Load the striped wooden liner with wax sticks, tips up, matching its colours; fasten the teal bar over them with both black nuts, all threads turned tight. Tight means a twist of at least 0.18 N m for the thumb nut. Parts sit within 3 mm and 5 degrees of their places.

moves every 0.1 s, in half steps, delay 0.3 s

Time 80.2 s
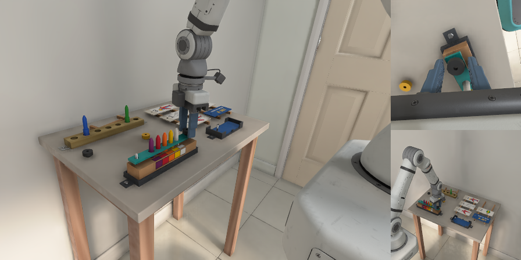C524 R500568397500600500572501430035e536429365

R500498500500374500500
R500500500500374498500
R500500500502376498500
R500500498502376500500
R502498500500376500500
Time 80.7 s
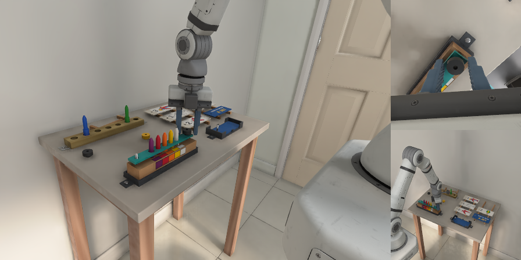C524 R500568397500600500595500532035e536429365

R500500500500380500485
R500500500502412500500
R500500500502448500500
R500498500500478500500
R500500500500492500500
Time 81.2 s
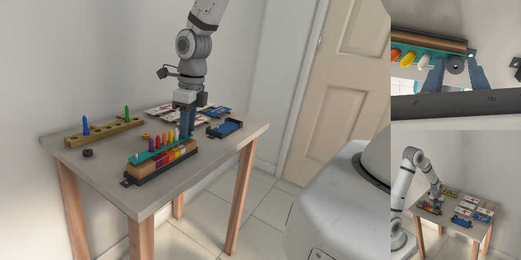C524 R500568397500600500519500598032e536429365

hold
hold
hold
hold
R500500500500544500504
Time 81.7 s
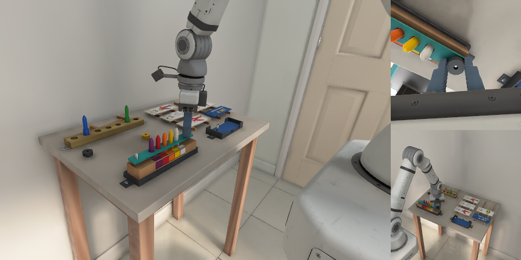C524 R500568397500600500504500600024e536429365

R500498500500586500500
R500498500498610500500
R500498500498610500500
R500498500498612502500
R500498500498612502500
R500498500498612502500
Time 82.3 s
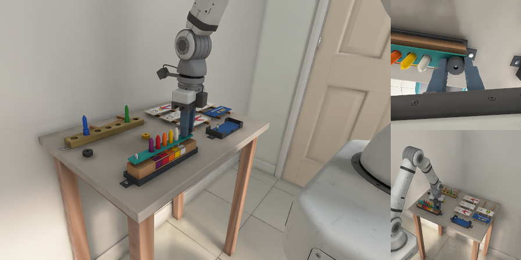C524 R500568397500600500558500582024e536429365

R500498500498610502500
R500498500498610502500
R500498500498610502500
R500498500498598502500
R500498500498584502500
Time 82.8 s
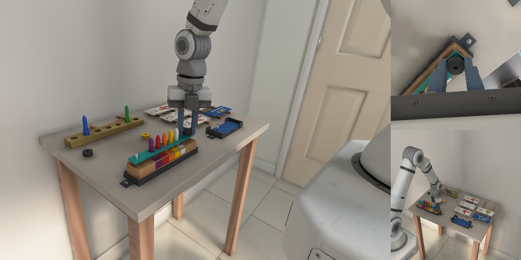C524 R500568396500600501600500499024e536429365

R500498500498570502500
R500498500500562500500
R500498500500554500500
R500498500500548500500
R500498500500540502500
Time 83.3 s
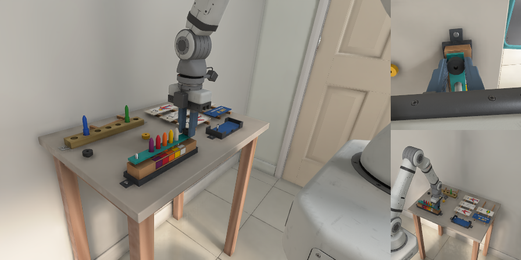C524 R500568396500600500568500427024e536429365

R500498500500534500500
R500498500500528500500
R500498500500522500500
hold
R500498500500506502500
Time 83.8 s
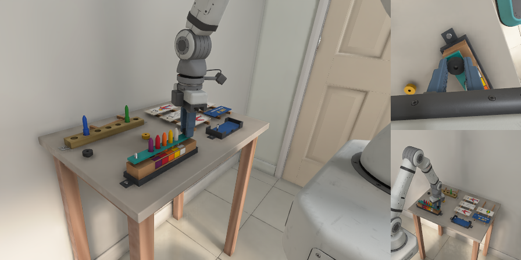C524 R500568397500600500542500409023e536429365

hold
hold
hold
hold
R500496500
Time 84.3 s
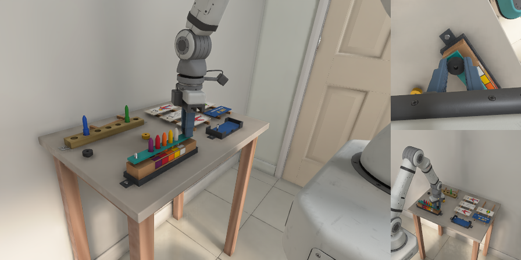C524 R500568396500600500535500406023e536429365

hold
R500496500500500500500
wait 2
R500498500500514500500
R502498500500528500500
R502498502500536500500
